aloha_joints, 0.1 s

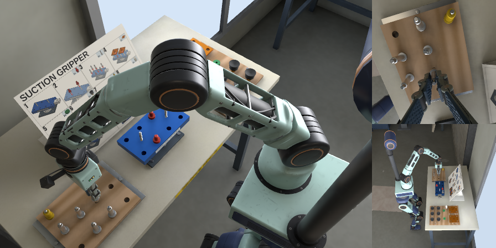R joints -41 43 -12 96 12 42 -59, 475 278 882, 0 0 -100, 99 -15 0, 12. Torso joints 383. Base. Camera 43 483 1794, 29 -50 -82, -86 -51 0
[-0.711, 0.747, -0.209, 1.683, 0.218, 0.732, -1.028, 0.09, 0.383, 0.000, 0.000, 0.000]

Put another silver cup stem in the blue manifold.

[-0.728, 0.664, -0.248, 1.704, 0.219, 0.798, -1.044, 0.00, 0.384, 0.000, 0.000, 0.000]
